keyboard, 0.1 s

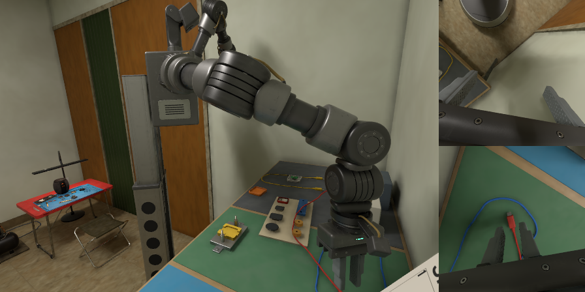R 243 379 368, 1 100 -6, -98 0 -17, 25. L 87 43 1388, 0 100 0, -9 0 100, 110. Base. Camera 1284, -1 23 97, 100 4 0

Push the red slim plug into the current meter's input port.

R> f6
